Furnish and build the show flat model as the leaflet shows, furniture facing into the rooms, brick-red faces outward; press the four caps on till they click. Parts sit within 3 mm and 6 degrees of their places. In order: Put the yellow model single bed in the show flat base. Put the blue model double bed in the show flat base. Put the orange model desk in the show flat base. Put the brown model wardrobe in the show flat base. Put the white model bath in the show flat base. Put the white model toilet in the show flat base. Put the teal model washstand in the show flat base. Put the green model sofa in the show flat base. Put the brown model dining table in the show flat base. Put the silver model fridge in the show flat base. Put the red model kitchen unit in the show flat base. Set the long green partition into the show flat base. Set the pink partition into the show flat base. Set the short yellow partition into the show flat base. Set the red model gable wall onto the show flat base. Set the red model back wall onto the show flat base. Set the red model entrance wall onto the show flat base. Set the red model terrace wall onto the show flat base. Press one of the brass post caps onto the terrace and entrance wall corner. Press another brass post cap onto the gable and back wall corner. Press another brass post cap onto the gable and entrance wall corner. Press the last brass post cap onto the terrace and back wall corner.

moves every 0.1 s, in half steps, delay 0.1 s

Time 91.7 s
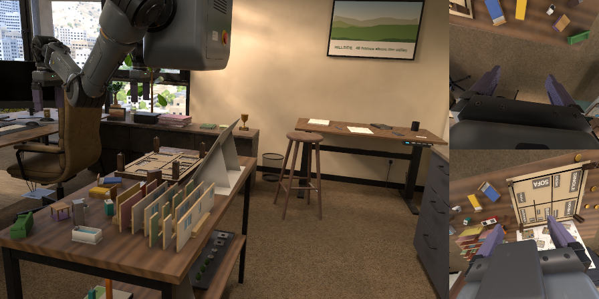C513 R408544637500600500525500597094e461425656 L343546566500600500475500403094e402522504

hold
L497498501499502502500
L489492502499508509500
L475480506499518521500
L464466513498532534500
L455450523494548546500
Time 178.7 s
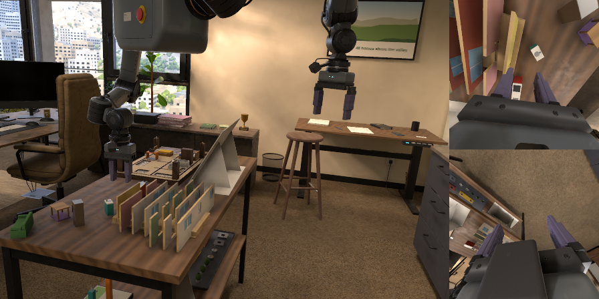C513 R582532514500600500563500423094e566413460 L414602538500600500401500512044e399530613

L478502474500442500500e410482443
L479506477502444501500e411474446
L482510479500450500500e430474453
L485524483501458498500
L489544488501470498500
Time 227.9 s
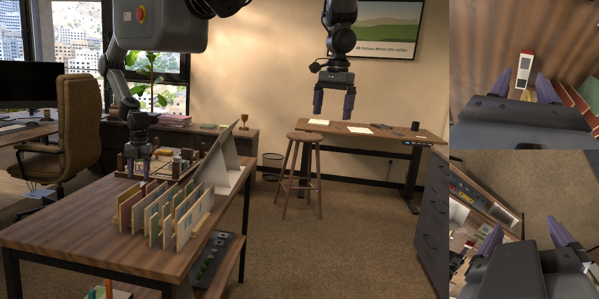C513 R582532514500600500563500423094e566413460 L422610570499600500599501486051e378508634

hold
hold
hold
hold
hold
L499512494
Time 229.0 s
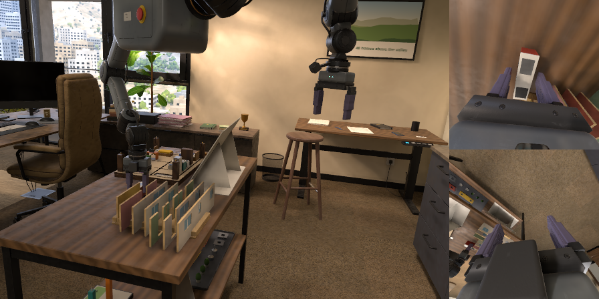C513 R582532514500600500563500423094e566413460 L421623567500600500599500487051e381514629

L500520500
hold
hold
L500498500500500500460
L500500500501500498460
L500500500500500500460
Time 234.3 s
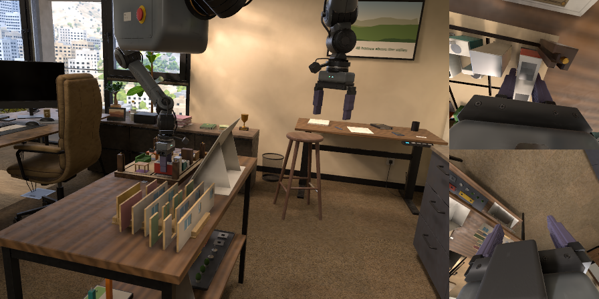C513 R582532514500600500563500423094e566413460 L439619623500600500476500403034e391496653

L500512500
L500510500
L500508500
L500506500
hold
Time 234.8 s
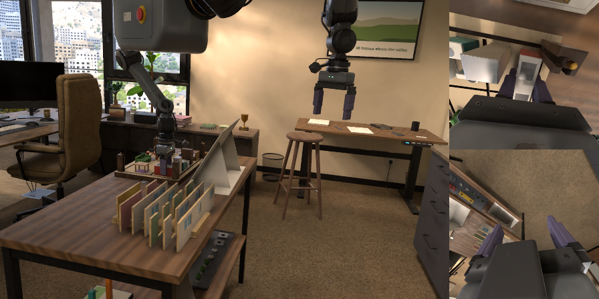C513 R582532514500600500563500423094e566413460 L439622623500600500475500403034e392498652

hold
L499502502500500500510
L499502502500500500509
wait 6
L500498500
L501484498
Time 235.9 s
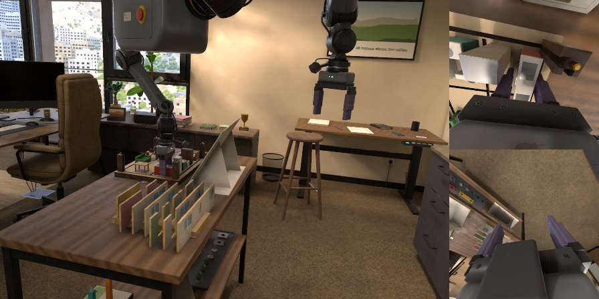C513 R582532514500600500563500423094e566413460 L439622623500600500475500403043e392498652

L500464500
L500440500
L500422500
L500418500500498500500
L499426494500496500500
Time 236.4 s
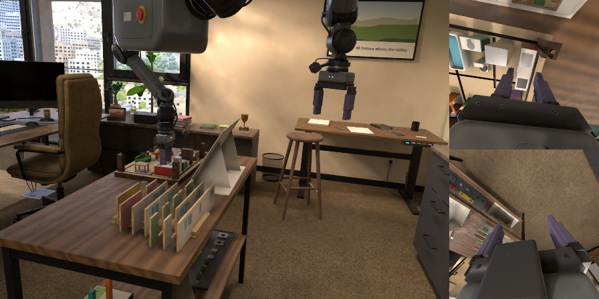C513 R582532514500600500563500423094e566413460 L439607623500600500475500403043e388491654

L496450481500492500500
L495478466500486500500
L490502444499476502500
L487516430499470502500
L484524424500468500500
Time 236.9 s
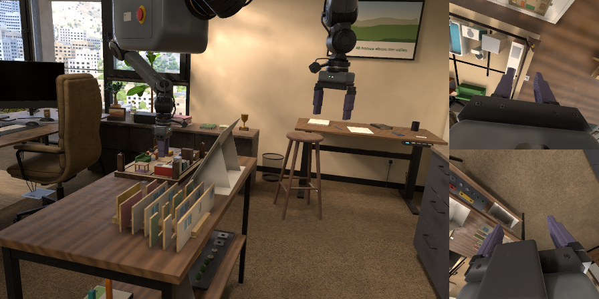C513 R582532514500600500563500423094e566413460 L437599614500600500490500401043e385487655

L485526422500466500500
L487524430500468500500
L490526444500476500500
L493532467500484500500
L496534483
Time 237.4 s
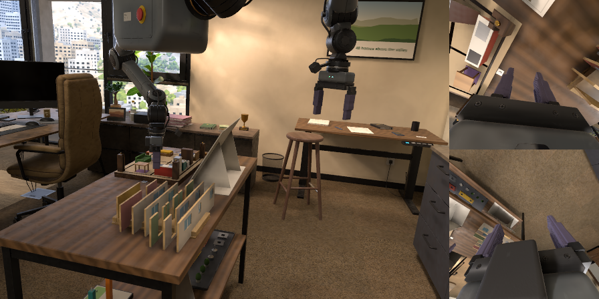C513 R582532514500600500563500423094e566413460 L434607596499600500517500401043e386498649

L499522494501498498500
hold
hold
L500500500
L500498500
R500490500e500490500 L500490500e503490502
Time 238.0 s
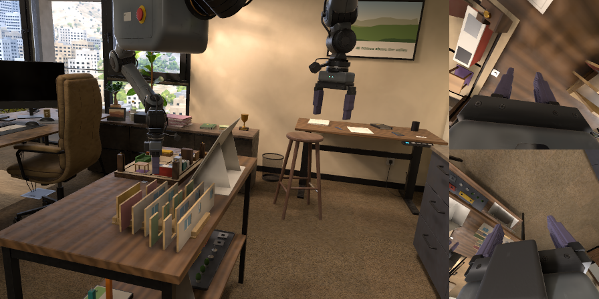C513 R582532514500600500563500423094e566413460 L434611594500600500519500402043e387501647

R500474500e500474500 L500476500e503474502
R500460500e500460500 L502462501e502462501
R500452500e497454498 L500450500e499454502
R500450500e497456498 L500450500e499454502
R500454500e498458499 L500454500e499458502
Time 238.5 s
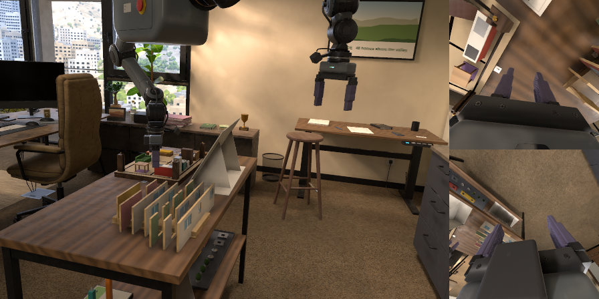C513 R582524514500600500563500423094e566405460 L434602594500600500519500402043e387493647

R500462500e500462500 L500460500e500462500
R500466500e502464501 L500464500e501464498
R500470500e505466503 L500472500e502466497
R500484500e507476504 L501484498e505476496
R500496500 Le503492499
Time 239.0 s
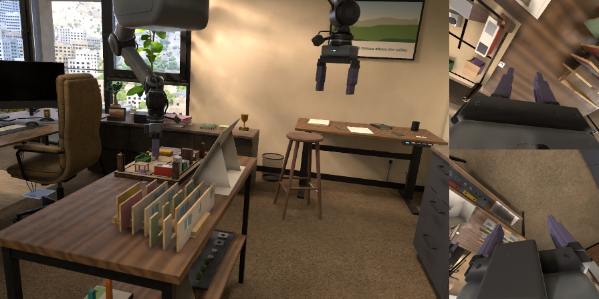C513 R582513514500600500563500423094e566395460 L434592595500600500519500402043e387482647

hold
hold
hold
hold
B502495505
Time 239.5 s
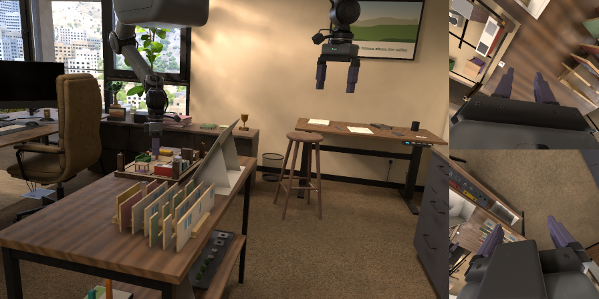C513 R582513514500600500563500423094e566394460 L434591594500600500519500402043e387481647

B508485518
B516472533
B523461545
B527454553
B529451557
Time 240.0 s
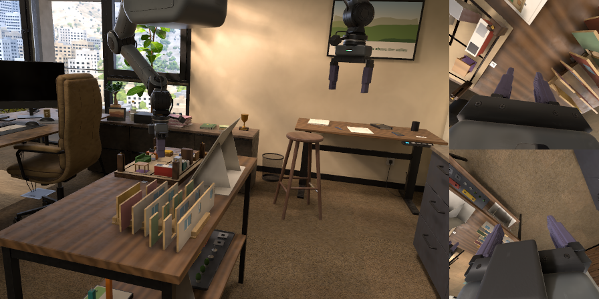C513 R598513524500600500572500430094e584394467 L442591587500600500530500404043e389481637

B528453556
B525458550
B519467539
B512478525
L494500501 B504491511
